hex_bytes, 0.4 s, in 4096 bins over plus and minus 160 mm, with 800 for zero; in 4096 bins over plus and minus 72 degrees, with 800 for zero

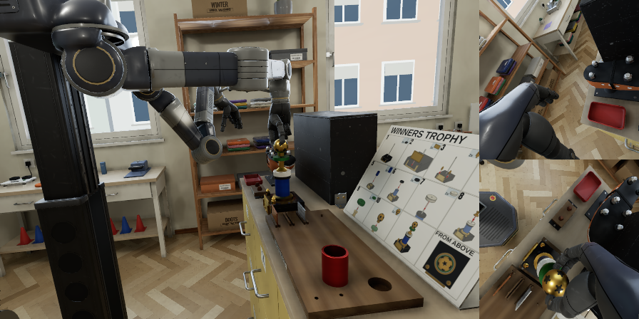R 122 138 868, 9 80 -59, -14 60 79, 40, tips 15 19 124, 25 73 125, 7 75 125, -10 42 57, -22 42 51. L -43 101 1203, 0 100 0, -64 0 -77, 96, tips 15 12 123, 21 -106 124, 4 -106 125, -13 -107 122, -28 -104 102. Base. Camera 361, -1 20 98, 100 7 0

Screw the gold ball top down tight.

7DE7F980D7FCB37C47BBE80080080080080080080080080080180D7F3800800800800800800800800800000800800800800800800800800800800800800800800800800800800
